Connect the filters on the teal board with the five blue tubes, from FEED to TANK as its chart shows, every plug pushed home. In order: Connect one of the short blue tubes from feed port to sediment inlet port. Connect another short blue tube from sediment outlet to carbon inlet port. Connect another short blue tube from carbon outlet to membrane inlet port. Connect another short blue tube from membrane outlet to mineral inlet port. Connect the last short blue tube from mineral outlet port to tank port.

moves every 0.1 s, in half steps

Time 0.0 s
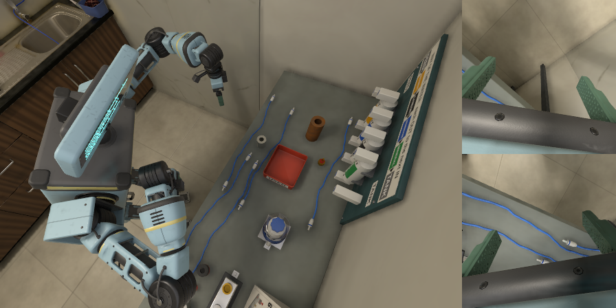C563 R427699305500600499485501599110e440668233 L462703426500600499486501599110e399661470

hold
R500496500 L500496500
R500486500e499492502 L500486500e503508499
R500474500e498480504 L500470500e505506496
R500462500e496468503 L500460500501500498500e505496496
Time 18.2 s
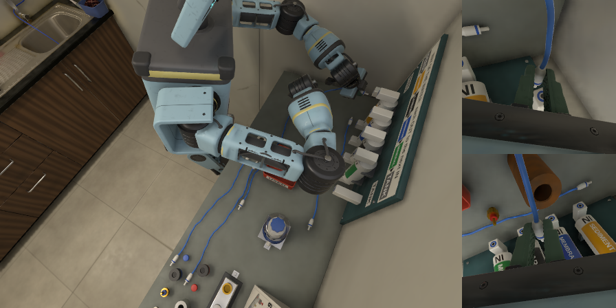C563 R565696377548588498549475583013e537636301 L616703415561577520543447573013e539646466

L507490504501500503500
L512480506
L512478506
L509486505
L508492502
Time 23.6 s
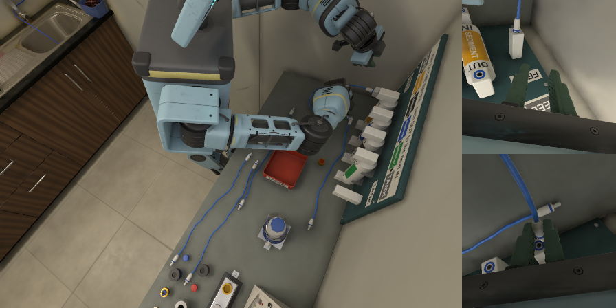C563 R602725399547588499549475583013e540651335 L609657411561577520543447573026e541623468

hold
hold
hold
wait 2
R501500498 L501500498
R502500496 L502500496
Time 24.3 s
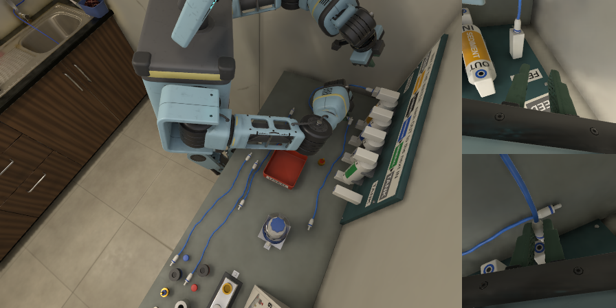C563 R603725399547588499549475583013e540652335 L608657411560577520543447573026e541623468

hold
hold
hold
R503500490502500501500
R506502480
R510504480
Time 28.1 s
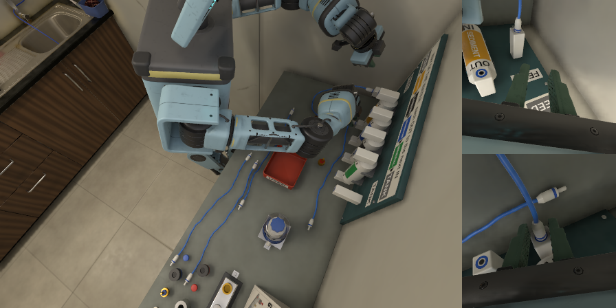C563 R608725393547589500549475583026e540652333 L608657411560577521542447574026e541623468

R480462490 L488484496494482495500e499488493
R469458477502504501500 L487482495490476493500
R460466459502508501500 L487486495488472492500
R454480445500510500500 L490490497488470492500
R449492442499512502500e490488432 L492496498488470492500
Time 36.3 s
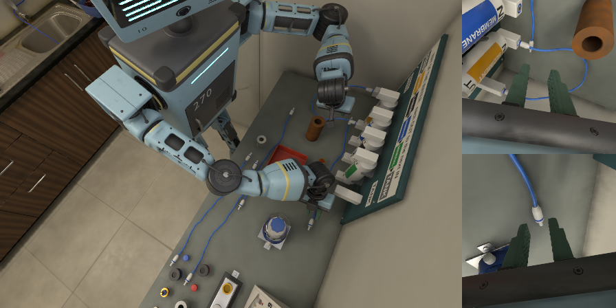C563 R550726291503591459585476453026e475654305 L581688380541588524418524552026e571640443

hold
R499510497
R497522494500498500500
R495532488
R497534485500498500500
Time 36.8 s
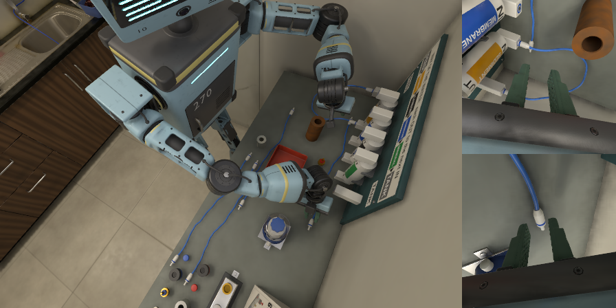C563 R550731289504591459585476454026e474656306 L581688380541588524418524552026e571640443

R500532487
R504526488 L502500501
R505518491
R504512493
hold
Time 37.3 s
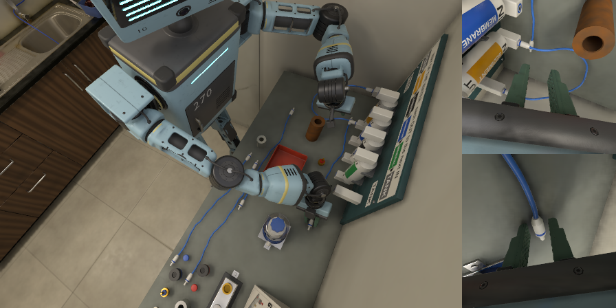C563 R550737286504591459586476454026e476659310 L582688380541588524418524552026e571640443

R501502498
hold
hold
R500502500500500500474
hold
hold
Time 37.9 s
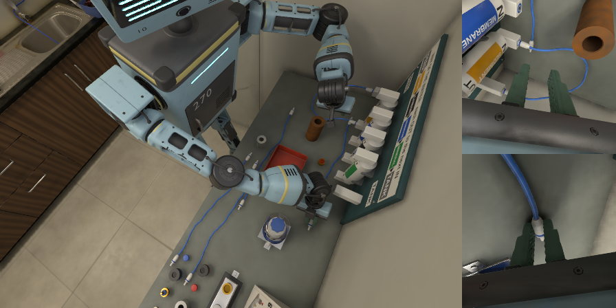C563 R550737286504591459586476454013e476659311 L581688380541588524418524552026e571640443

hold
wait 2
R495490502 L498500499
R486474506e481482454 L499502497
R476452512e471472438 L497504492
R468434517502502501500e467466438 L495508488
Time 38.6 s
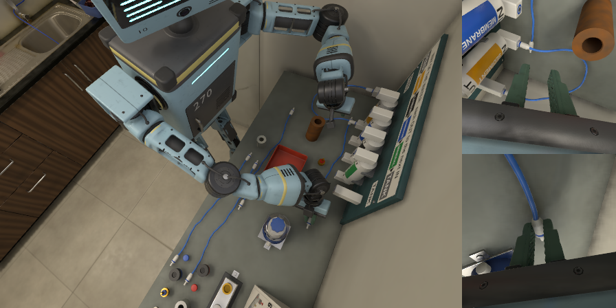C563 R547732288504591459586476455013e472656303 L581689379541588524418524552026e571641442

R472416515504502500500e471458447 L494510486
R479412505e479456458 L493514483499500502500
R489412487504502502500e486456466 L492516480
R493418469504504502500e488458471 L490518481497500501500
R494424452504504500500 L490520481496502503500
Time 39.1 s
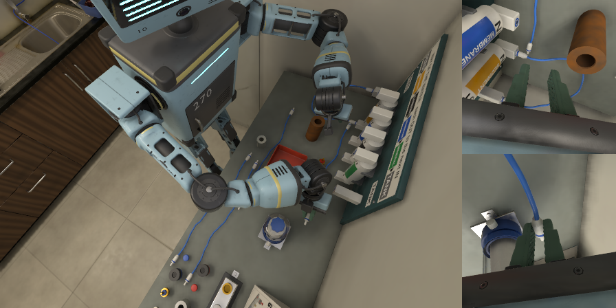C563 R543709286503592462585477452013e466645291 L579693375540589523418524552026e570643438

R489432438504502500500 L488520480495502502500
R482448430505502503500 L486526479495502502500
R479458424504502500500 L484530478496500503500
R471470422504504500500 L482534473496500503500e493512478
R460478421504504500500 L482538466494502503500
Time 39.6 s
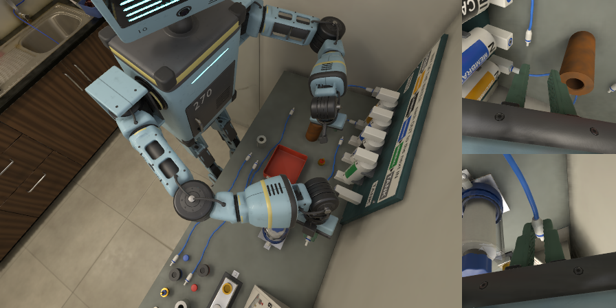C563 R537695267501594466584480449013e459638284 L575700369539590519418524552026e568647434

R451486425506504501500 L482538457494502503500
R442498429506504501500e451492468 L480540451495502504500
R436506436506504501500e445494467 L480540442496502503500
R429510441506504501500 L482536434495502502500
R426516448506504501500 L482534426494502503500
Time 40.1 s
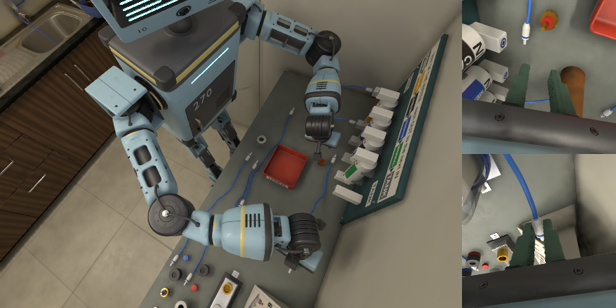C563 R522695249499596471582484445013e445637275 L570711354536592514418524552026e564652422

R423516453506504501500 L486528418494502503500
R425518459506504501500 L486528418495502502500e464506430
R426520464505502503500 L489528425495500502500
R439516471504502502500 L495524441
R457510475 L496526464497502501500
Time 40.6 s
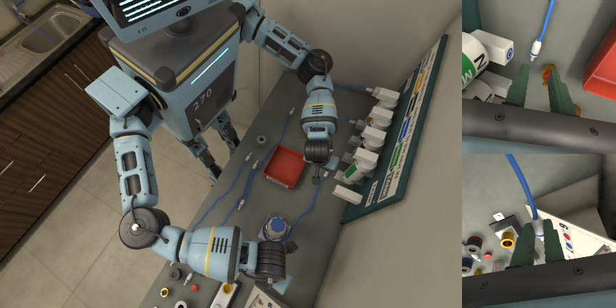C563 R502699238498597476581487442013e428639269 L567718334534594510418524552026e554655405

R475504483 L499520484
L500510496
hold
hold
hold
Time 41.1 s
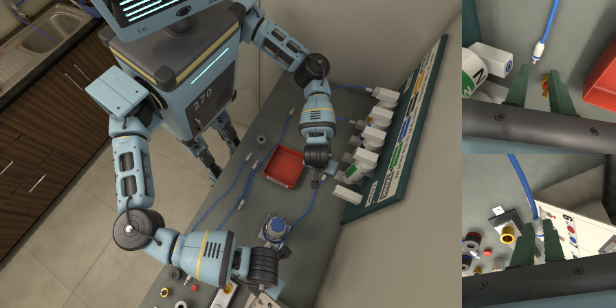C563 R499700236498597476580488442013e426639269 L567721332534594509418524552026e552656403

L505514498500504500500
L509530496500510500500
L513544496500512500500
L518550496500512500500
L517548498
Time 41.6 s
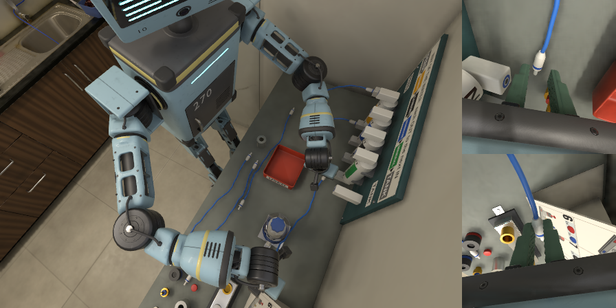C563 R499700236498597476580488442013e426640269 L570730331534594507422524558026e550660403

L512538499
L508526502
L508516502
L504508500
hold
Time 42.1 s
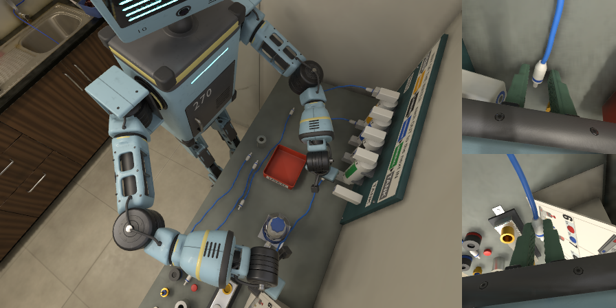C563 R499700236498597476580487442013e426639269 L572736331534594506423524559026e548663402

R500502500
hold
L500504500500500500474
hold
hold
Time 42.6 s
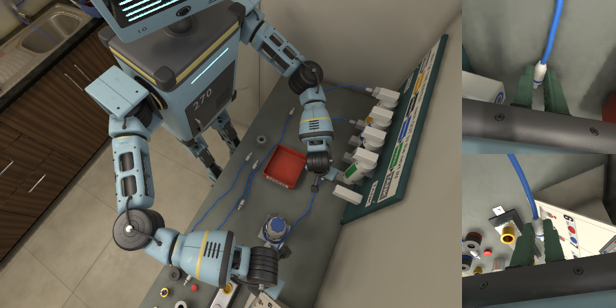C563 R499700236497597476580488442013e426640269 L572736332534594507423523559014e548663402

L503502499498500499500
hold
hold
R500498500 L503498499
R503484499e501486498 L500478500e513484505
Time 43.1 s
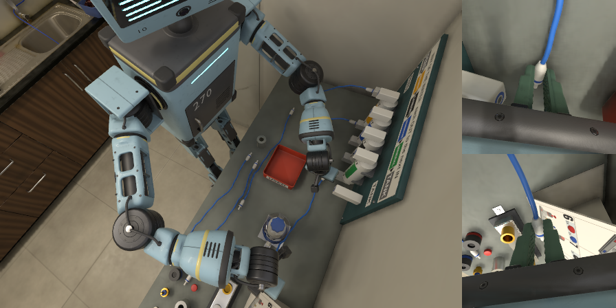C563 R499700236497597476580488442013e426639269 L572736331534594506423524559013e548663402

R507468499 L496450503500500500500e524472510
R517450502500498500500 L489422508502504501500e531464518
R529440504502496501500 L475408514502506501500e533460524
R545434505500494500500 L465404520504508500500e532460525
R558436510499494502500 L456406524506512501500e528460524
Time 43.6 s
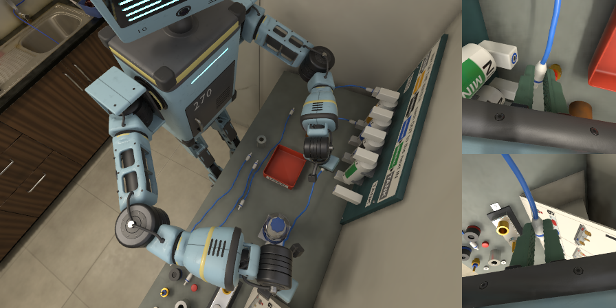C563 R507685237498597476582488445013e431633270 L566713335535594506427523564013e556653407

R568440517499492502500 L451410529506518501500e526462520
R573436524498492499500 L451408529509524500500e521458516
R567442535497490501500 L460410524511528501500e518454509
R561448543499488502500 L473406518511532501500
R544456550499486502500 L489408508513534500500
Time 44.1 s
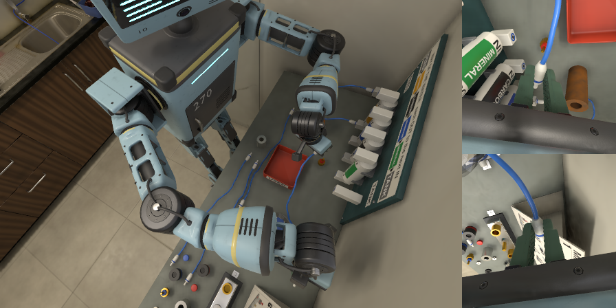C563 R524669245499597475587488453013e449625276 L556688341536593504445518582013e562642411

R530460556497484501500 L504412500513536500500e507432499
R514468557497482501500 L521420490513536500500e507414499
R501470559499482502500 L535422484511534501500e502410501
R490480558499480502500 L543432482511534501500e498432499
R484478557499478502500 L550434477510534498500e495450497
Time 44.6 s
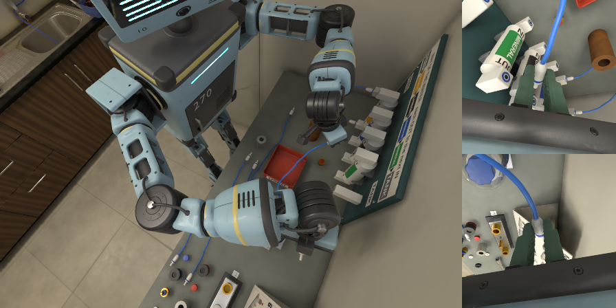C563 R526661261503596472594488469013e448621276 L564667338537593502475508597013e563622411

R478490556498476504500 L554450474512534499500
R475490552498472504500 L558456471512536499500
R476496546497470505500 L556472475512536499500
R481500542495468504500 L550488478510534498500
R493500535496466503500e487494495 L537500485509530500500
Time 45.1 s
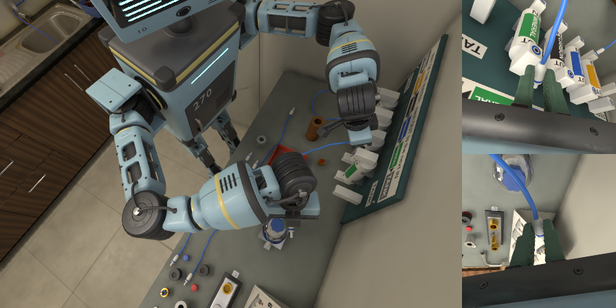C563 R520660274508595470600491497013e442622273 L578660331538593499507498600013e561616408

R504498527498470504500 L524504492509526500500
R512492524498478504500 L511494497505520498500
R515488523499486502500 L504486500503512499500
R511488514 L502484501502506501500
R503496504500498500500
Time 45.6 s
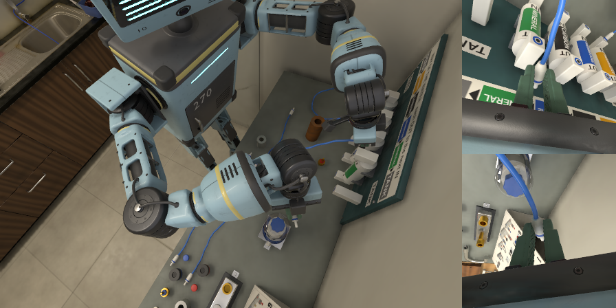C563 R522658279510595470599493512013e443620274 L580657331538593498520494598013e561615408

hold
hold
hold
hold
B500500501
B500500509
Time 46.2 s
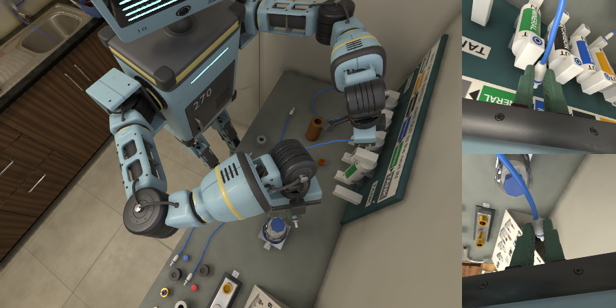C563 R522658279511595470599493513013e443620274 L580658331538593498520494598013e561615408

B500500523
B500500539
B500500552
B500500562
B500500568
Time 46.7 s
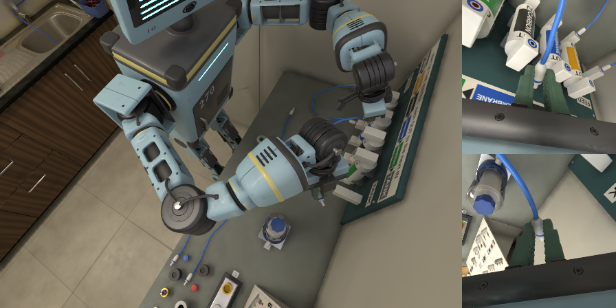C563 R543658295516595473595493530013e463620275 L591658356537593505502494600013e558615426

B500500570
B500500567
B499501560
B499501549
B500500535
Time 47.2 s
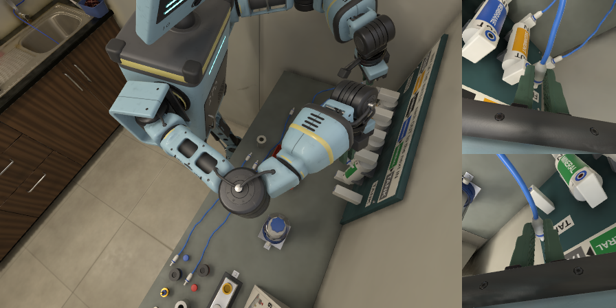C563 R564658320521595477586493550013e492620283 L597658390535593513480494598013e550615452

B500500518
hold
hold
hold
hold
hold
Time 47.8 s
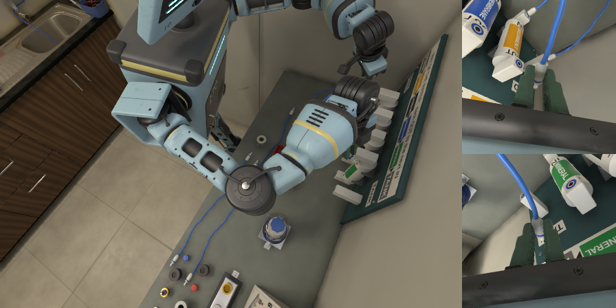C563 R566658321522595477585493552013e496620284 L597658392535593514478494597013e548615455

hold
hold
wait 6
R497520514500496500500 L501508503502506501500
R496542529500492500500 L501514503504512502500
R493562539497486501500 L503522504507522504500
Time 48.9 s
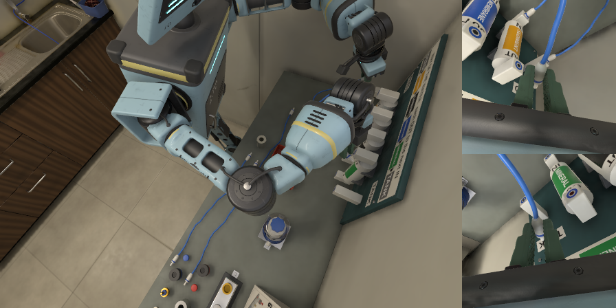C563 R565662324522595478584493554013e496622285 L597659393535593513483492598013e548616456

R490570545496482500500 L503522504509530505500
R491578547497480501500 L503522504509534505500
R498582548497480501500e513534518 L504518502511536506500
R503586551497478501500e518534525 L505516498512536504500
R505588555497478501500e522540532 L505514498510536503500
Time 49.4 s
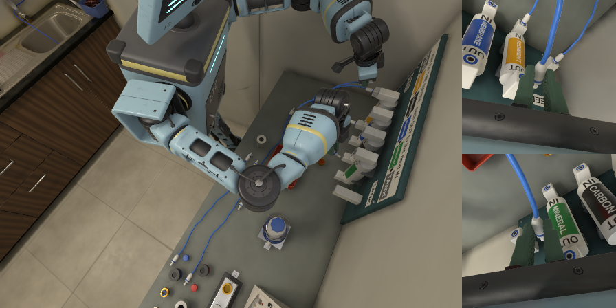C563 R564683337526594479572496569013e500631289 L599664393535593511514483598013e548618458

R507588560496476503500e524542537 L505518503511536506500
R508580563496474500500e524538541 L506516505511534506500
R508574558496474500500 L508522506509532505500
R511568548497476501500 L511530506507530504500
R515554528497482501500 L513534500505522503500
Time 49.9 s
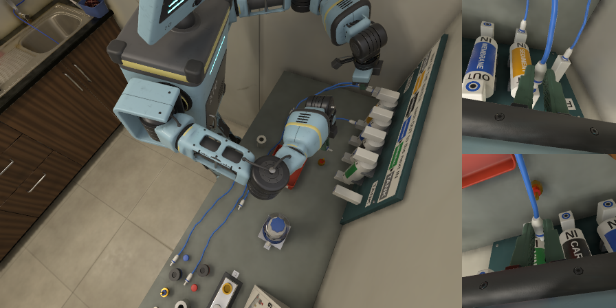C563 R566705353529594482555499584013e506642300 L601670394535593508544476587013e549621460

R516540508497490501500 L515532497504512502500
R512520499500496500500 L510520494
R503506499 L504506497
L500498500501500498500
hold
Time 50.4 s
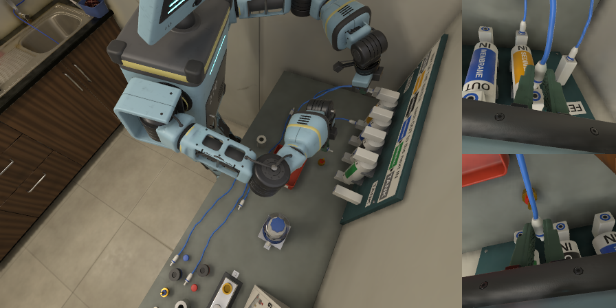C563 R568710354530594483551500586013e506645302 L603674394535593508549475584013e549623458

hold
L508498497501500503500
L516496495501502503500
L517496493
L516498495
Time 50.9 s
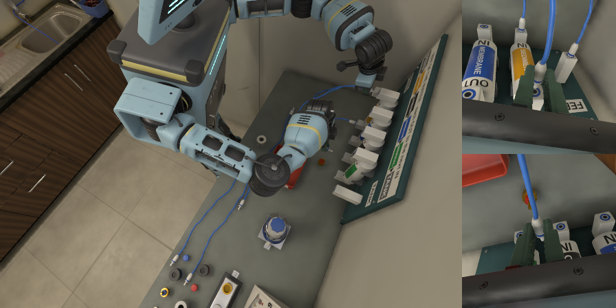C563 R568710354529594483551500586013e506645302 L605674393534594508550475583013e549623455

L514500494
L514500491
L514500491
L515500492
hold
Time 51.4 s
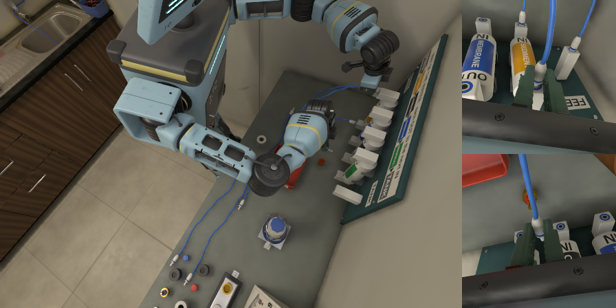C563 R568710354530594483551500586013e506645302 L609674391534594508550475583013e548624451

hold
hold
L512500495
L516500490
L520500488
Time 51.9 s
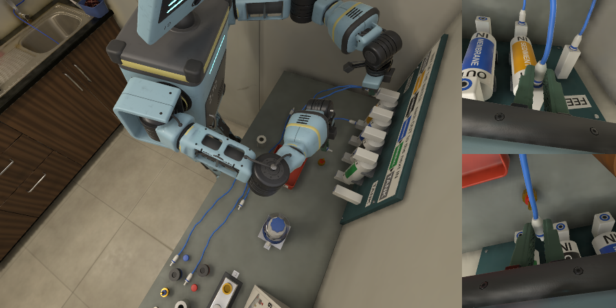C563 R568710354530594483551500586013e506645302 L609674391533594509550475583013e548624449

L525500486
L526500484
L525500486
L525500486
R506504497 L523500487
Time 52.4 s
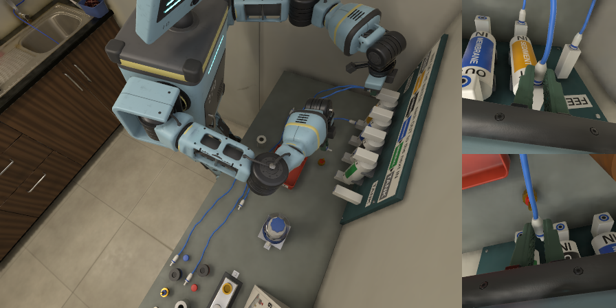C563 R567709355530594483551500586013e506645302 L610674390531594510550475583013e547624445

L518500491
L510500494e502490517
L505502498
L500502500
hold
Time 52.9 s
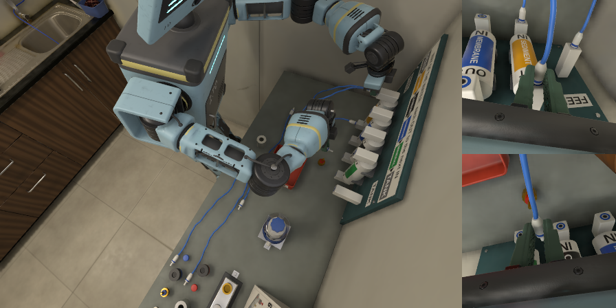C563 R568710354529594483551500586013e506645302 L610674390534594509550475583013e548623448

L500500500
hold
hold
L500500500500500500512
hold
hold
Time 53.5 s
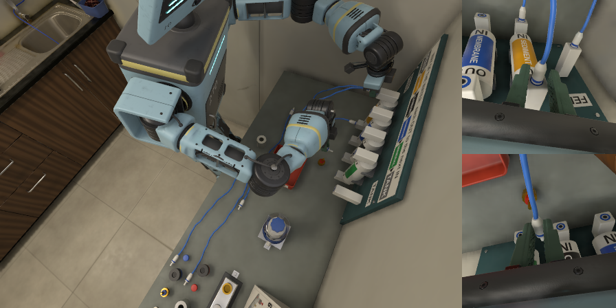C563 R568710354529594483551500586013e506645302 L610674390534594508549475583025e548623449

hold
R507508504 L495492502
R521524511 L489474503
R535542520 L477456510
R547558527 L462448525
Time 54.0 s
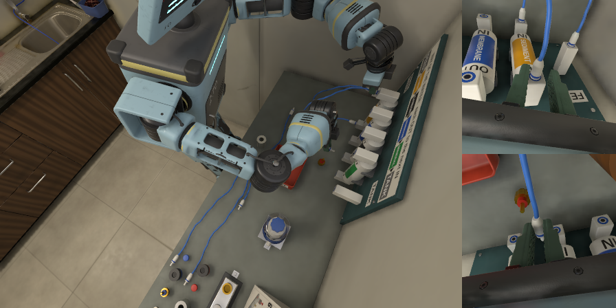C563 R573715356529594483551500586013e508647307 L608669391534594508550475583025e548620452

R546558524500498500500e518526561 L460452529
R533546515500498500500e510518546 L471468521
R521526504e505510525 L484484510
R507510499
hold
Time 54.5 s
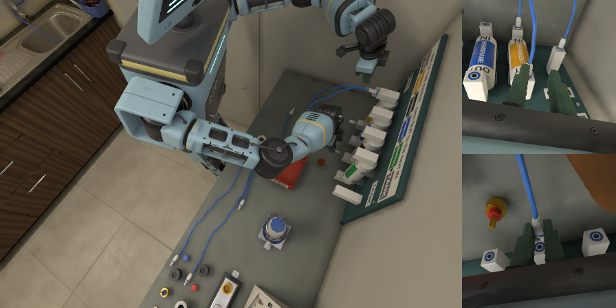C563 R580725360529594483551500586013e510652317 L601661396534594508550475583025e548616460

L500500500
hold
R503500495
R506500483
R511500479
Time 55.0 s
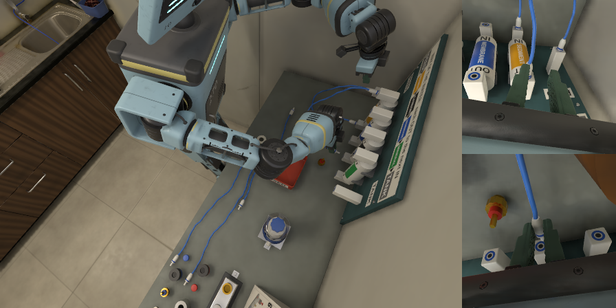C563 R581725358529594483550500586013e510652317 L601661396534594508550475583025e548616460

R513500484
R513500489
R514500491498500499500
R514500491
R514500491
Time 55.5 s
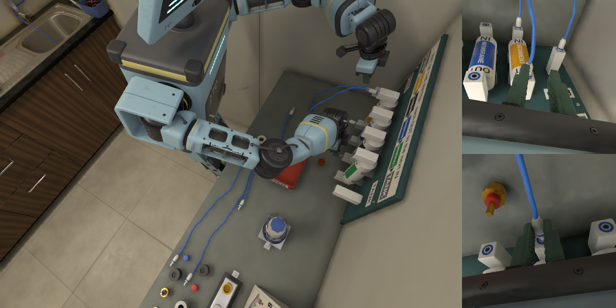C563 R584725355529594483551500586013e510652317 L601661396534594508550475583025e548616460

R513498493
hold
hold
hold
hold
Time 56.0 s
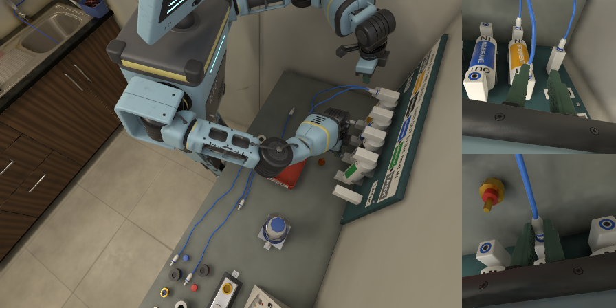C563 R585725354528594483551501586013e511652318 L601661396534594508550474583025e548616460

R512500490
R520498483
R524498479
R527500474
R532500469
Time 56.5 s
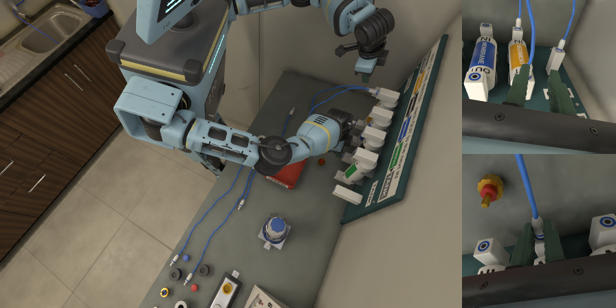C563 R587725353527595484550500587013e511652319 L601661396534594508550475583025e548616460

R528498472
R529498470
R528498472
R519498481
R512498490
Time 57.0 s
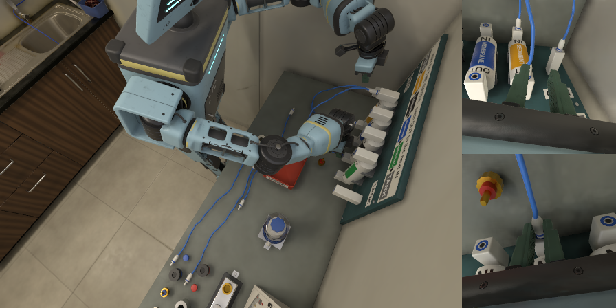C563 R587725353526595485549500587013e511652320 L601661396534594508550475583025e548616460

R506498497
R501500503
R501500503
hold
hold
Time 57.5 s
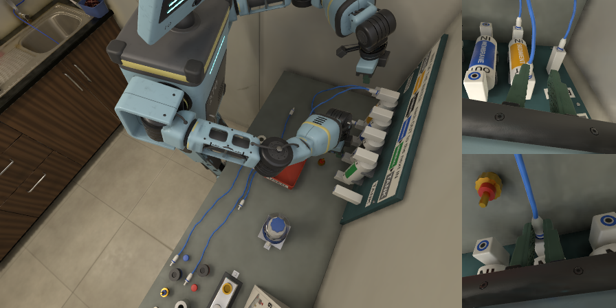C563 R587725353529594483551501586013e511652319 L601661396534594508550475583025e548616460

R499498502
hold
hold
R499498502500500500513
hold
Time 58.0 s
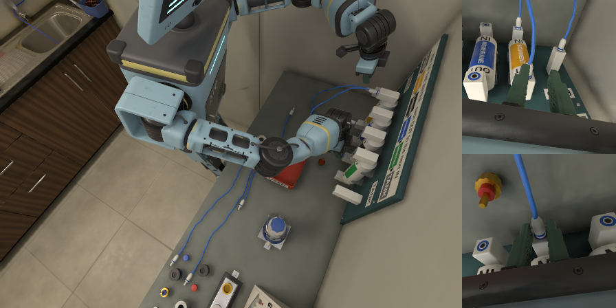C563 R587725354529594483551500586026e511652319 L601661396534594508550475583025e548616460

hold
R500500500
R500496500
R495476502 L497502501498498499500
R487452500500504500500e502470474 L496504500498494499500
R472432490500514500500e499458459 L494504499499486497500
